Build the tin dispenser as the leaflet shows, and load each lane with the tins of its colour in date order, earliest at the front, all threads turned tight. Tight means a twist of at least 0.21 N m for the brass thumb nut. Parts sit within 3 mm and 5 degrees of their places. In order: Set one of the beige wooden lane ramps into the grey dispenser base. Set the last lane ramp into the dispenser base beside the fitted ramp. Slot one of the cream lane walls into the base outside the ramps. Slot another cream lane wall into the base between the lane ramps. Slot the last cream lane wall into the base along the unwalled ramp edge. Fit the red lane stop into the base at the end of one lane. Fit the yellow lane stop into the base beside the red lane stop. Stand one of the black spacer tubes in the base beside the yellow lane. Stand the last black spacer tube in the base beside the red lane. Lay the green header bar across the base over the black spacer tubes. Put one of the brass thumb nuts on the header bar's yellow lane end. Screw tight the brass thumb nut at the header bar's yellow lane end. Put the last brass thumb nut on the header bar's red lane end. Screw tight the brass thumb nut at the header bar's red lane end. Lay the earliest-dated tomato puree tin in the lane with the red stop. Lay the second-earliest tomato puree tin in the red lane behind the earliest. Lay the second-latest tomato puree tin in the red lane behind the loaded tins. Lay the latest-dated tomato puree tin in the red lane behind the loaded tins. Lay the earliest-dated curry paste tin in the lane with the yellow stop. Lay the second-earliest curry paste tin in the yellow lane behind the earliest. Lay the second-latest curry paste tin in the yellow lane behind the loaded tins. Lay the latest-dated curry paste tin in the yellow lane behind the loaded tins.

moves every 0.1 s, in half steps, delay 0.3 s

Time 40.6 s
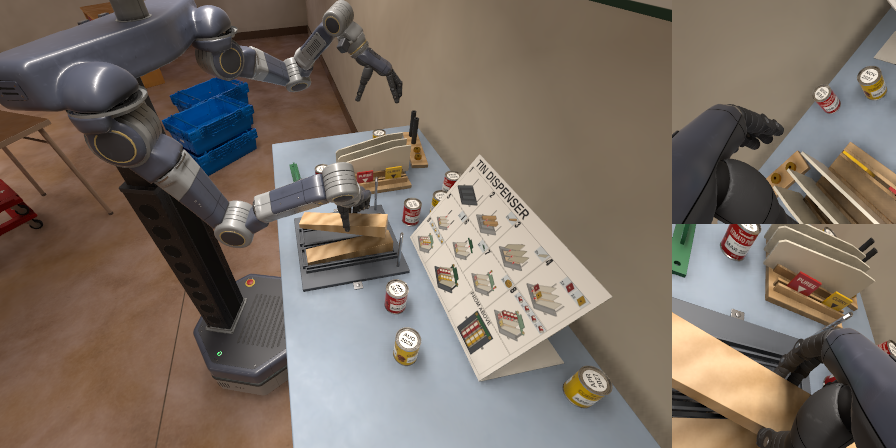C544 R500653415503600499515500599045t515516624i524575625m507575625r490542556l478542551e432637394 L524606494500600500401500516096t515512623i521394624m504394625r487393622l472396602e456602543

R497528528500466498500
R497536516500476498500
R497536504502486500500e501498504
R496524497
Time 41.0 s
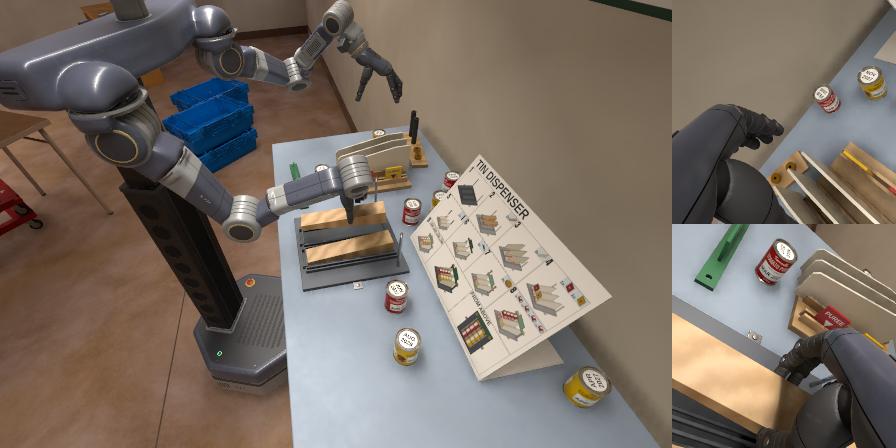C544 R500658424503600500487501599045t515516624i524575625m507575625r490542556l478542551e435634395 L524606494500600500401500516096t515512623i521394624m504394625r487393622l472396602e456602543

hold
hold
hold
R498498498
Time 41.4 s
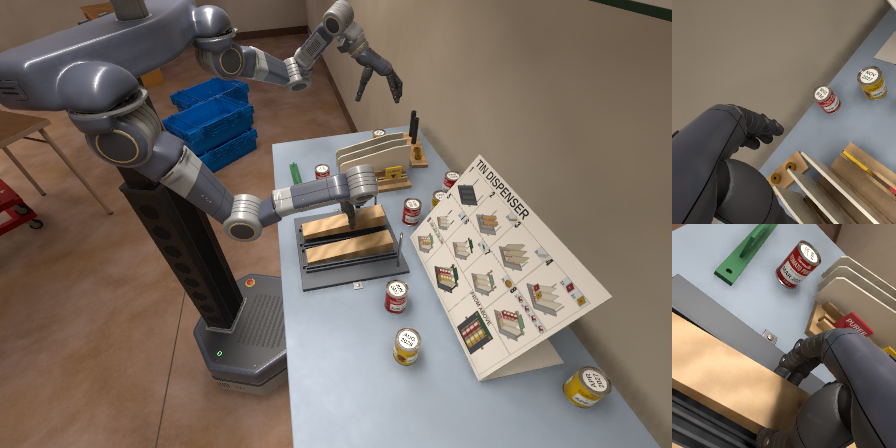C544 R500664425503600501481500598045t515516624i524575625m507575625r490542556l478542551e435634396 L524606494500600500401500516096t515512623i521394624m504394625r487393622l472396602e456602543

R500502498498500498500
R502506498
R500508500
R496506497
R492508497
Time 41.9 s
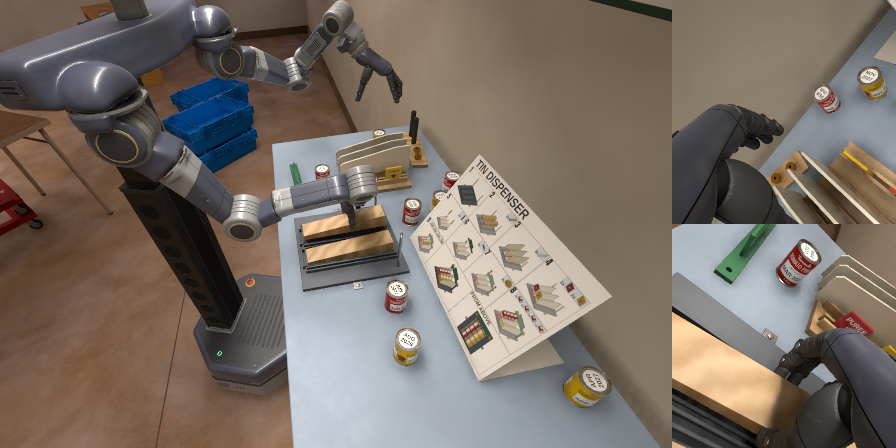C544 R501664425504600500481501598045t515516624i524575625m507575625r490542556l478542551e435634395 L524606494500600500401500516096t515512623i521394624m504394625r487393622l472396602e456602543

R492506497
R494506499500500502500
R496508499
R498510498499500504500
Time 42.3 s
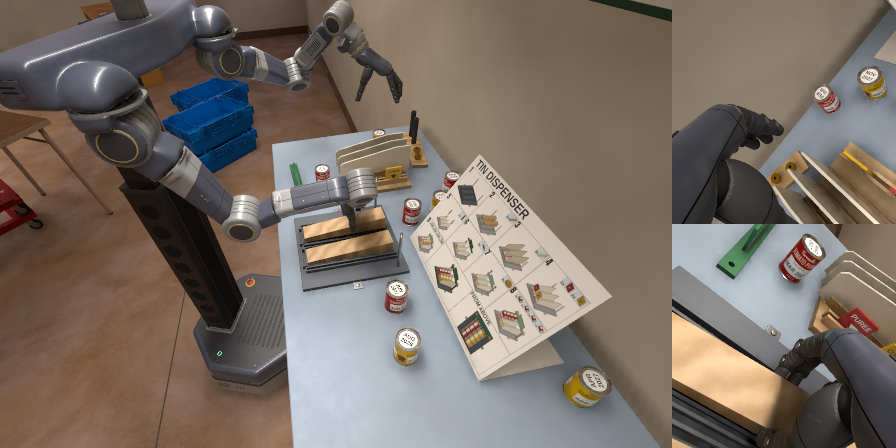C544 R500667425504600500481501598045t515516624i524575625m507575625r490542556l478542551e434635395 L524606494500600500401500516096t515512623i521394624m504394625r487393622l472396602e456602543

R498508498
R498506498
hold
hold
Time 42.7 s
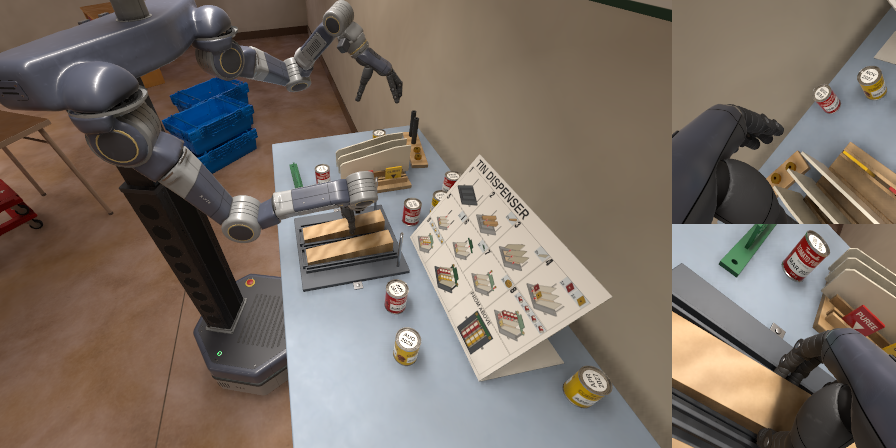C544 R500669425501600500481501598044t515516624i524575625m507575625r490542556l478542551e435635395 L524606495500600500401500516096t515512623i521394624m504394625r487393622l472396602e456602543

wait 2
Lr500501500
Li501500500m501500500r500518501l500505503
Li502500500r500547490l503533506
Lm502500500r502563461l507560489
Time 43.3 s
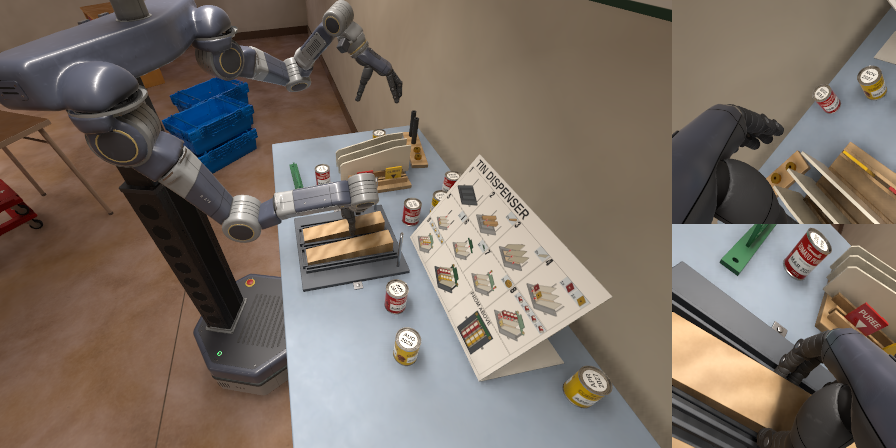C544 R500670425501600500481501598044t515516624i524575625m507575625r490542556l478542551e435635395 L524606494500600500401500516096t515512623i521394624m504394625r487393622l472396602e456602543

Li502500500r503546449l507559460
Lr502521459l503532455
Lr501503482
Lr500500496l500497489
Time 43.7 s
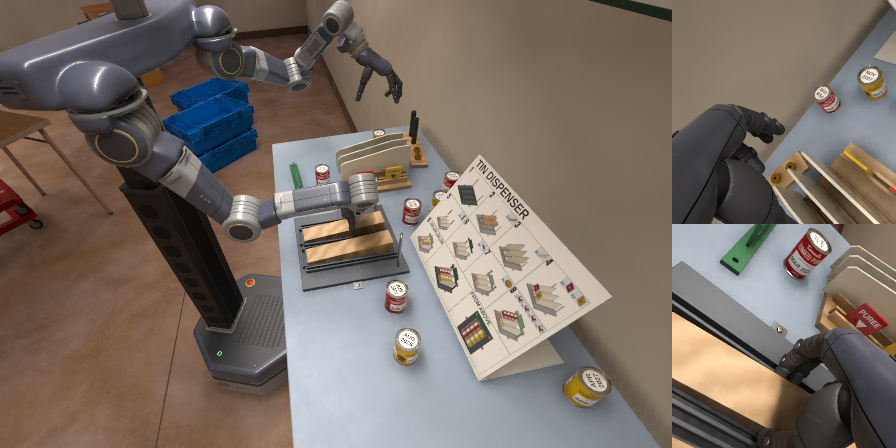C544 R500670425501600500481501598044t515516624i524575625m507575625r490542556l478542551e435635395 L524606494500600500401500516096t515512623i523395624m505394625r489451599l477443603e456602543

R496500497t502522496i499489499m499489498r500501500 Lt500497501i500506501m500503500r500499495l500499495
Rt501508499i500496499m500496499 L496498499500506500500t500489501i500515501m500512500
Rt500499500i500501500m500501500r500499500 L498498502500512500500t500489501i500514501m500512500
R498500498t500498500i500502500m500502500r500499500 L497512506500522500500t500487500i500511500m500512500
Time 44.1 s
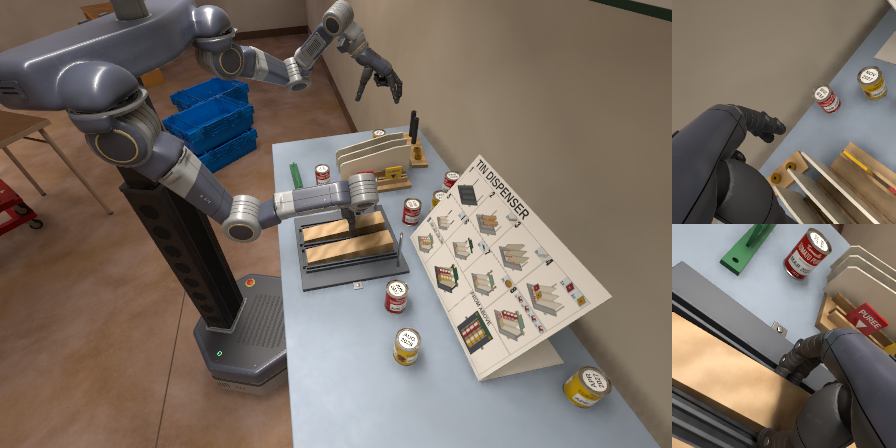C544 R500670425501600500481501598044t515516624i524575625m507575625r490542556l478542551e435635395 L524606494500600500401500516096t515512623i524395624m506394625r490460570l478460562e456602543

R498496498t500497500i500503500m500503500 L496530510500530498500t500489500i500511500m500512500
R498476500t500496500i500503500m500503500 L496538510500534498500t500487500i500511500m500512500
R495454495t500495500i500506500m500506500r500498502l500499501 L496538510500536500500t500486500i500511500m500512500
R481448466500512500500t500497500i500504500m500504500r500499506l501498505 L496536510500538500500t500488500i500511500m500512500
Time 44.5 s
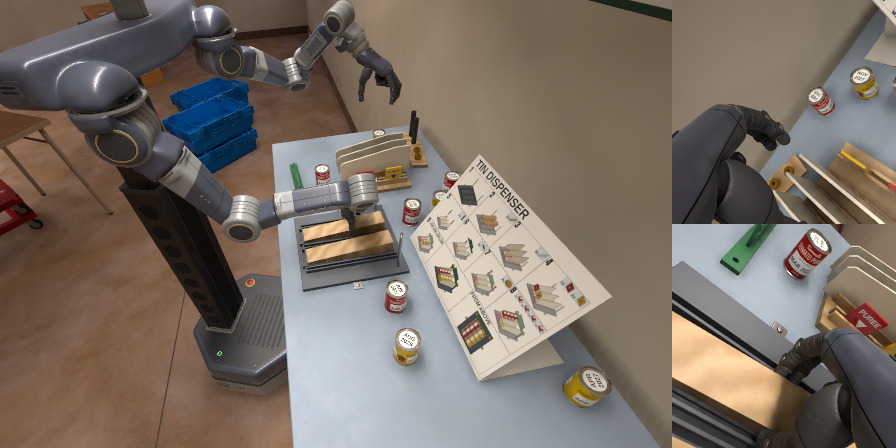C544 R500670425501600500481501598049t515514624i524578625m506578625r490542556l478542551e435635395 L524608496500600500404500528074t515499624i524411626m506408625r490460566l478461560e452606544

R467452433500524502500r500499505l500499504 L496536510500538500500t500490500i500505500m500511500
R458456414500530502500r500500504l500499503 L497536508500536500500t500498500i500505500m500505500
R455458407500534500500l501498503 L496536510500536498500t500498500m500503500
R457462409500534500500r500500502e469518458 L496536510500536498500t500501500e492506501
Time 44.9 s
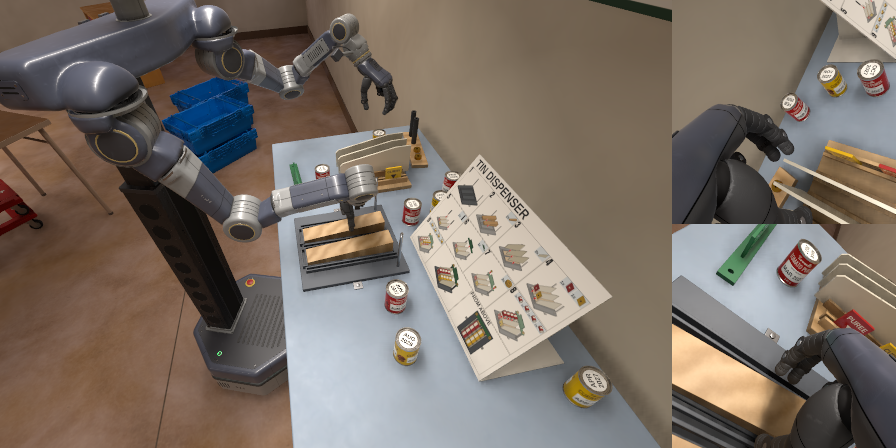C544 R498661420501600499488501599058t515510624i524583625m507583625r491540560l479540554e433636393 L524617498500600500416500554044t515483624i524425626m506423625r490460566l478461560e448611544

R458464414500532500500l501499503e467514430 L498536510500534500500
R457464418500532502500r500500502e465510419 L498534510500534500500t500497500i500502500m500502500
R459464418502532502500r500500502e463504421 L497534508500534500500t500491499i500504499m500504499r500500498l501500498
R458464414502532500500l500501501e460498424 L497534508500534500500t500498500i500501500m500501500r500500499l501500500
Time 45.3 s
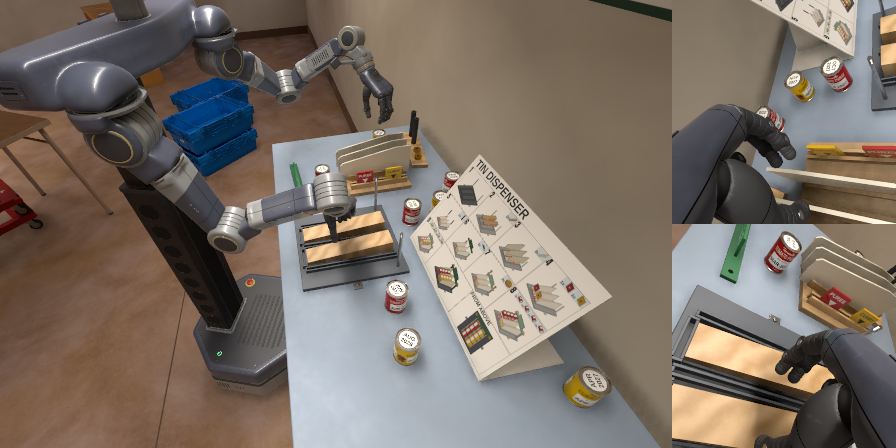C544 R489651400501600499513501599059t515510624i524583625m507583625r491540563l479538557e425640383 L523625501500600500434500575038t515481624i524428626m506428625r490460566l478461560e445613544

R455462409500534500500r499500502e458494426 L496536510500534498500t499500500i500498500m500499500r500501500
R453462407500536502500e456490427 L496538510500536498500t500502500r500500501
R453462407500538502500e457486432 L496538510500536500500t500501500
R455460407500538502500e456482438 L498536510502528500500
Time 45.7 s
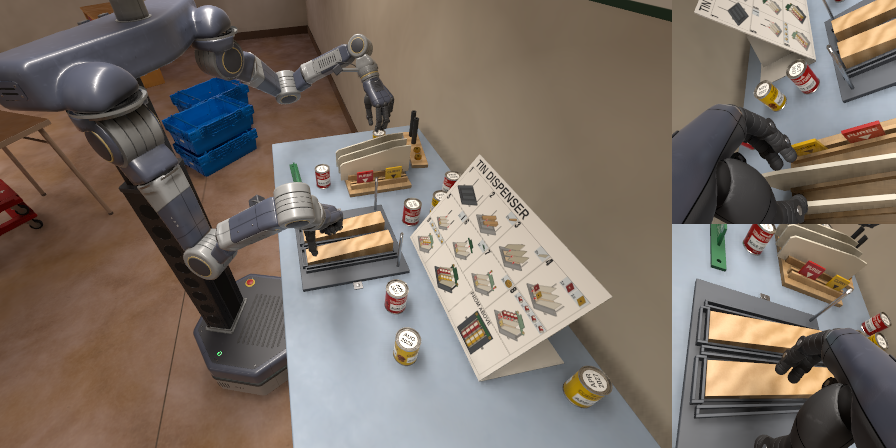C544 R480643381501600499537500593059t515510624i524583625m507583625r491540565l479539559e415640367 L523633503500600499456501590031t515476624i524431625m506430625r490460565l479461559e446613543

R455460407500536500500e455478442 L499534506502518500500
R455460407500536500500e457476444 L498524502500510500500
R453460407500536500500e458474448
R453460407500534500500e458470450
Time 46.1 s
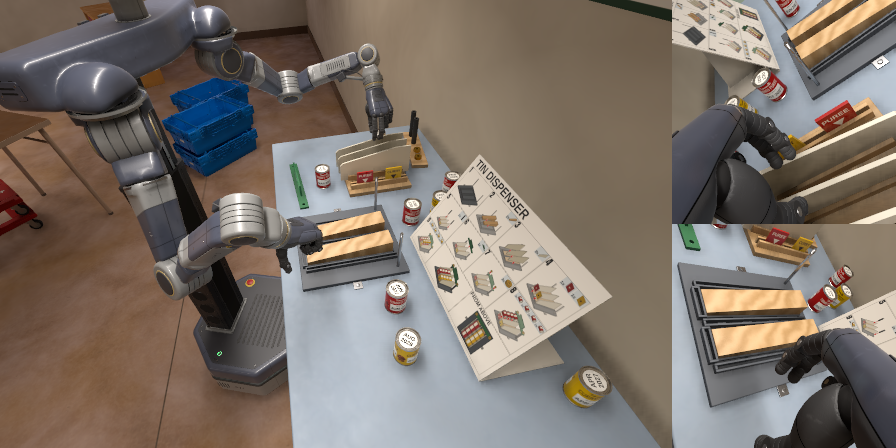C544 R470634361500600499562501579059t515510624i524583625m507583625r490540566l479539559e405637353 L523642505500600500478500598035t515478624i524428626m506428625r490460566l479461560e449613541

R455462409500534502500e450464449
R456462411500534502500e440456447
R456462413500532500500e435452452
R462470427500528500500e453462468
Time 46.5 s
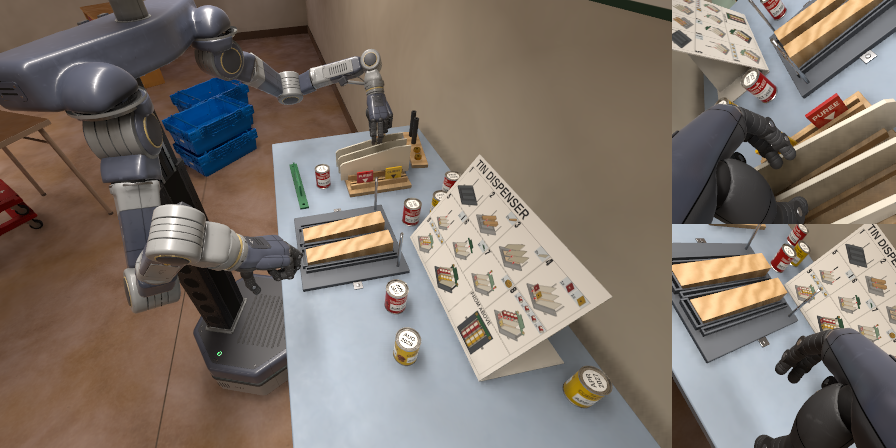C544 R460626340500600499581500559059t515510624i524583625m507583625r490540566l479539559e395630342 L523644505500600499481501598035t515478624i524428626m506428625r490460566l479461560e449613541

R474484449500520500500e476482486
R487494471500510500500
R494498489
hold
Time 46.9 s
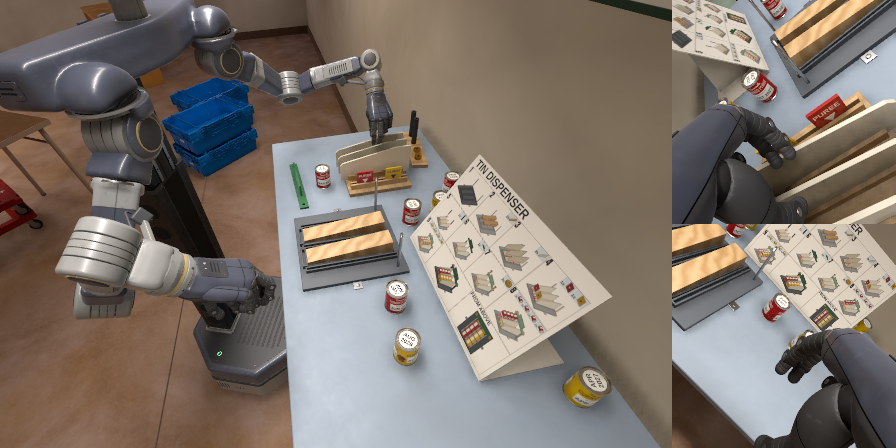C544 R452619322499600500592501539059t515510624i524583625m507583625r490540566l479539559e384623334 L523644505500600500481500598035t515478624i524428626m506428625r490460566l479461560e449613541

hold
hold
R498500502
hold
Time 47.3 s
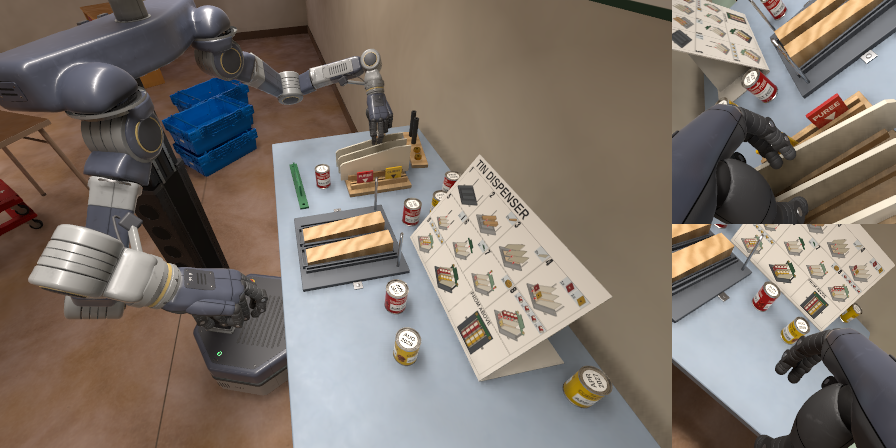C544 R451618320499600500593501537059t515510624i524583625m507583625r490540566l479539559e384622334 L523644505500600500481500598035t515478624i524428626m506428625r490460566l479461560e449613541

R499502504 L496498501
hold
hold
hold
L500512502t500495500i500506500m500505500
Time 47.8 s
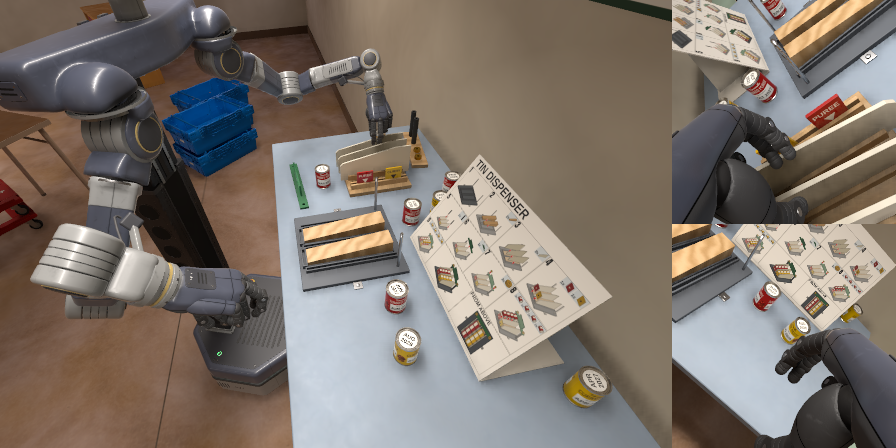C544 R451619320499600500593501537059t515510624i524583625m507583625r490540566l479539559e384623334 L523644505500600500481500598035t515478624i524428626m506428625r490460566l479461560e449613541

L500526502
L500534500i500506500m500505500
L502534502502500498500t500496500i500506500m500505500
L500530502t500497500i500506500m500505500
L498524500t500496500i500506500m500505500
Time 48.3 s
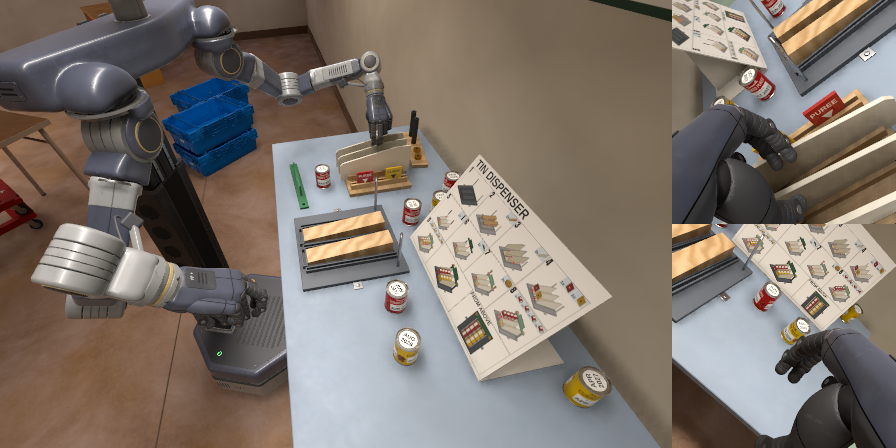C544 R451619320499600500593501537059t515510624i524583625m507583625r490540566l479539559e384623334 L523648505500600499481500598026t515474624i524433626m506432625r490460566l479461560e448615540

L498514500t500496500i500506500m500505500
Lt500496500i500506500m500505500
Lt500496500i500506500m500505500
Lt500496500i500507500m500505500
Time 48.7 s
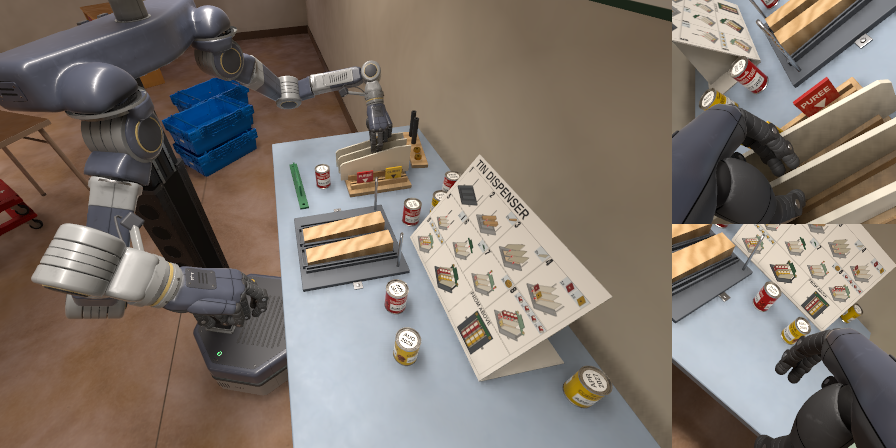C544 R451619320499600500593501537059t515510624i524583625m507583625r490540566l479539559e384623334 L523654505500600500481500598016t515470624i524440626m506438625r490460566l479461560e447617539

Lt500496500m500505500
Lt500496500m500505500
Lt500499500i499504499m500501500
Lt500494498i498506498m500501499r500500499l500500499
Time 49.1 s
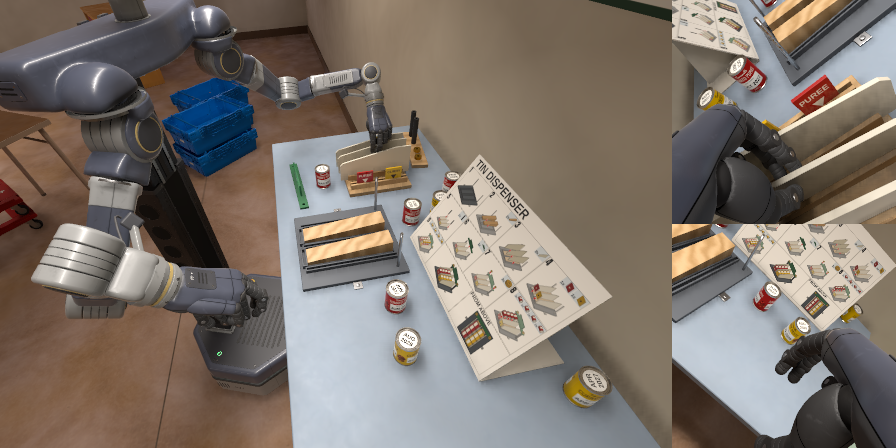C544 R451619320499600500593501537059t515510624i524583625m507583625r490540566l479539559e384623334 L523655505500600501481500598006t515466624i524446627m506444625r490460566l479461560e447617539

L498500502t501489496i498508497m500503497r500500497l500500497
Lt501486495i498508497m500505497
L498496502m500504498r500500497
L498474502t501486496i497509497r500500497l501499498
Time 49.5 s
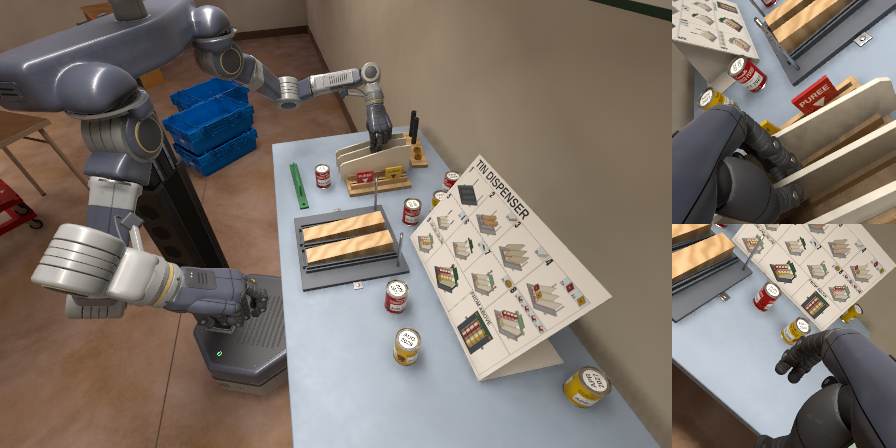C544 R451619320499600500593501537059t515510624i524583625m507583625r490540566l479539559e384623334 L523654505500600501481500598003t515466625i524448626m506447625r490460566l479461559e447617539

L498448500m500504498l501499498
L498424500t501487496r500500497l501499498e513470516
L498406500r500500497l500500498e519460519
L495396491500500498500e522458516
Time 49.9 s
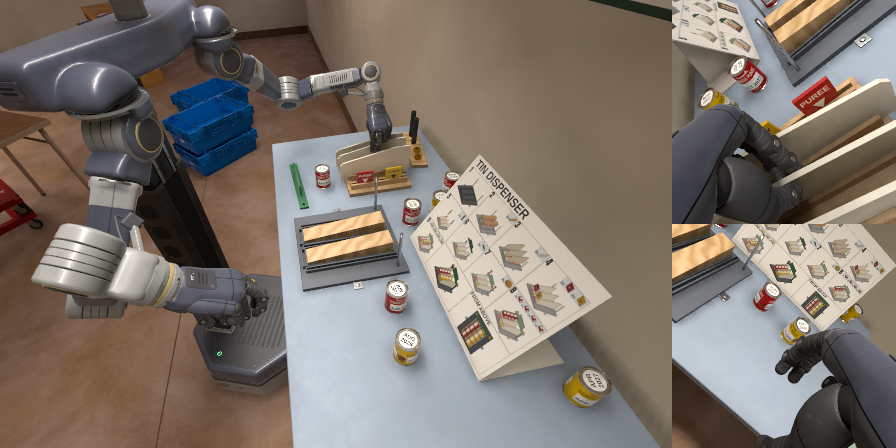C544 R451619320499600500593501537059t515510624i524583625m507583625r490540566l479539559e384623334 L523651505500600500481500598002t515464624i524448626m506447624r490460562l479460556e448615540

L494398479i499507497m499506497r500499497l500500498e523462510
L489412456498500498500e526470502
L485430433t503487495l500499498e525480494
L480454413500500498500e525492484
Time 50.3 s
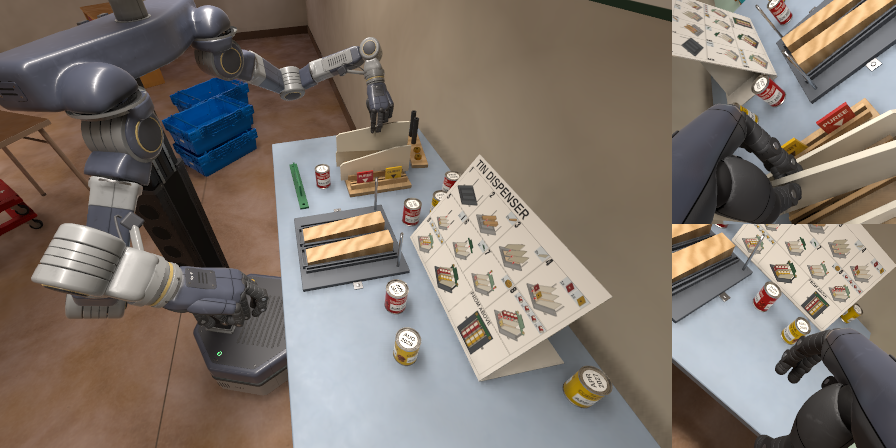C544 R451619320499600500593501537059t515510624i524583625m507583625r490540566l479539559e384623335 L523630504501600501481500598001t514464624i524450626m507446625r490460559l479460554e452607543

L478478403t504485495i498503499r499499499e524502478
L479494399500500498500e523508473
L479500399e525508470
L477504399498500498500t505485495i499505498m499506497r500498499l500499499e526508466
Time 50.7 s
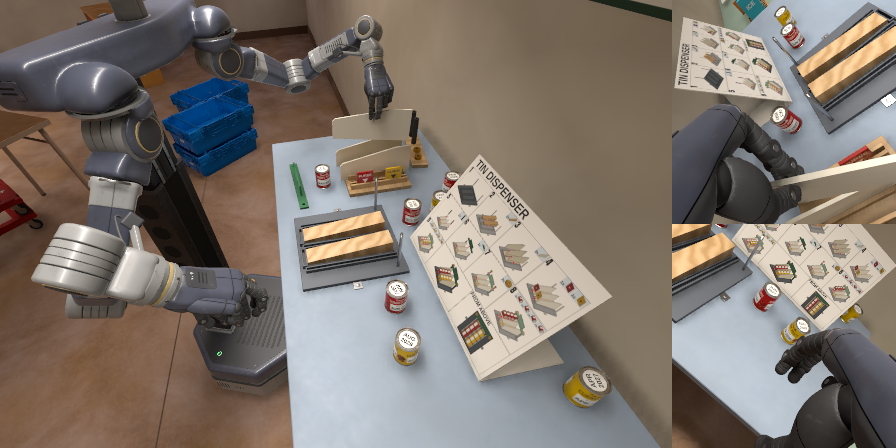C544 R451619320499600500593501537059t515510624i524583625m507583625r490540566l479539559e384623334 L520617488503600501481500598001t513466624i524452625m507447625r490459557l478459552e458604541

L477504399e529506462
L479504399500500498500e533500459
L479504399e536496455
L479502399498500498500e535496451
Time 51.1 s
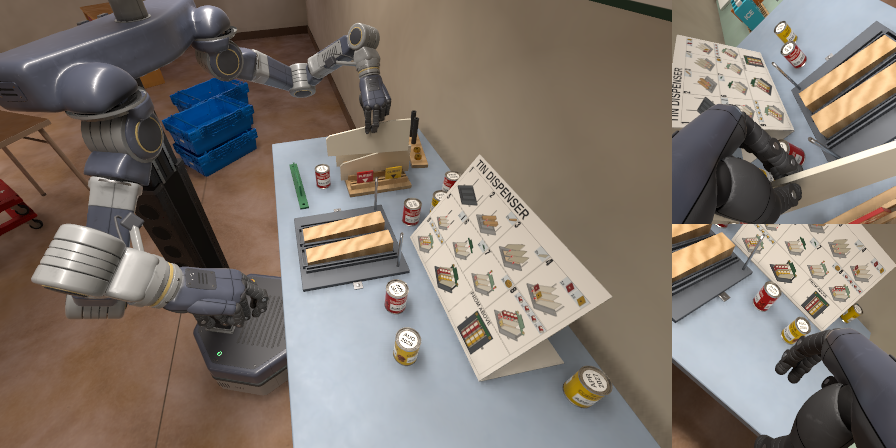C544 R451619320499600500593501537059t515510624i524583625m507583625r490540566l479539559e384623334 L516618465504600501481500598001t515465624i524450626m506447625r490457556l478458551e464606533

L479502399499500496500e535494447
L476504401e534492443
L476504401e533490439
L478504401500500498500e532486432
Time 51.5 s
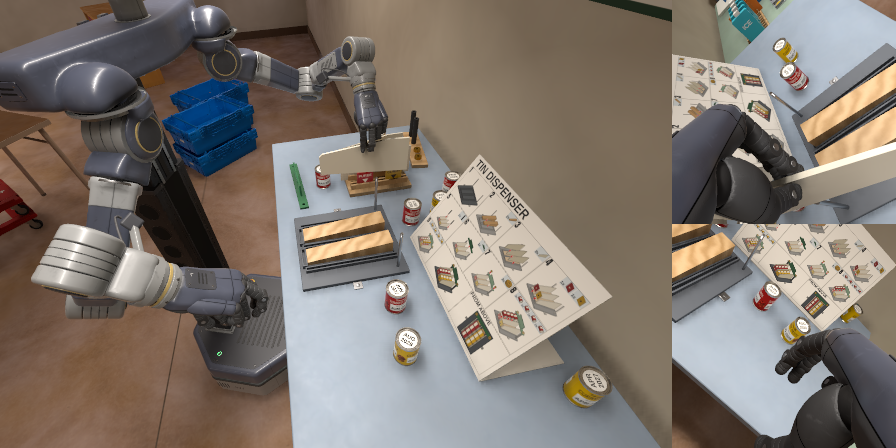C544 R451619320499600500593501537059t515510624i524583625m507583625r490540566l479539559e384623334 L512619441505600501481500598001t515465624i525450625m506447625r490457556l478458551e472605522

L478504401e528486430
L478510401498500498500e522490429
L478522405499500496500e514496429
L480544417e505508438
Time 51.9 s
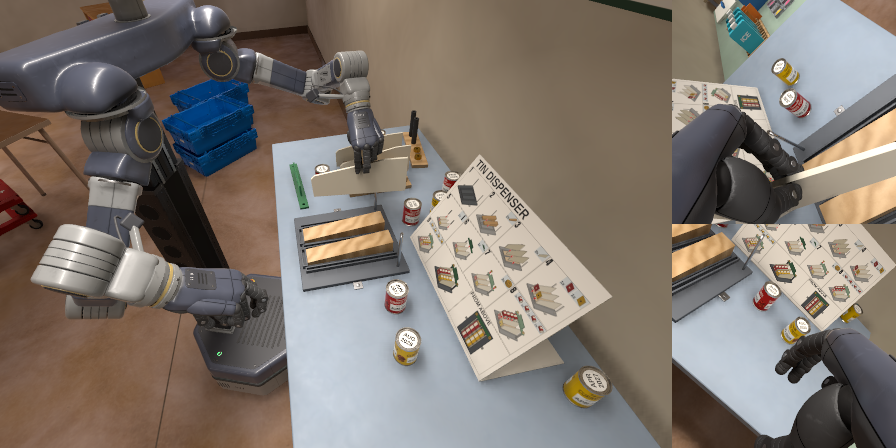C544 R451619320499600500593501537059t515510624i524583625m507583625r490540566l479539559e384623335 L507620419506600502481499598001t515465624i525450625m506447625r490457556l478458551e479601507

R497498504 L485564433e494520452
L489580458498500498500e485532471
L493586481e480538488
L497572495498500498500
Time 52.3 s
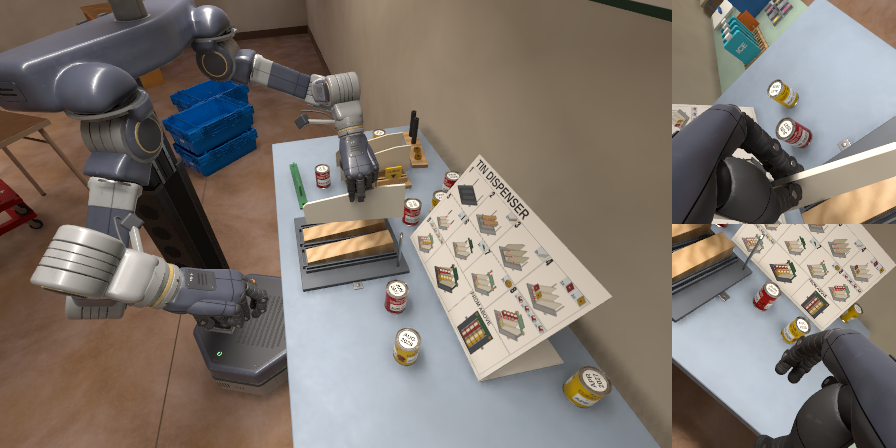C544 R451619320499600500593501537059t515510624i524583625m507583625r490540566l479539559e384623335 L503628398508600502481499598001t515465624i525450625m506447625r490457556l478458551e481603493

L498550502
L499524504
L497506504
hold
